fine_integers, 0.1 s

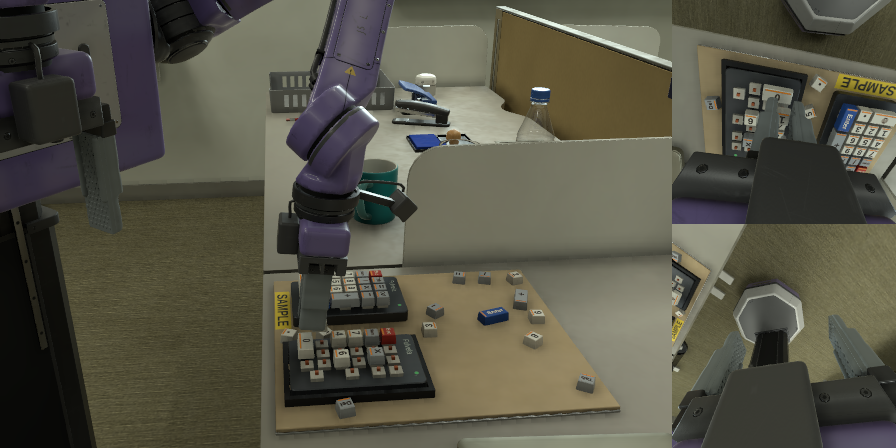R 386 -175 271, 0 0 -100, 0 -100 0, 94. L 402 113 71, -9 -7 -99, -64 77 0, 16. Base. Camera 794 -404 466, -52 75 -40, 82 57 -1
38645,-17451,27054,-31403,-20,-15,9400,40193,11254,7113,10335,-28461,577,1576,0,0,0

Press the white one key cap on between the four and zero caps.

38649,-17465,27050,-31402,-20,-17,9400,40230,11390,6001,10359,-28449,573,1422,16,-1,1
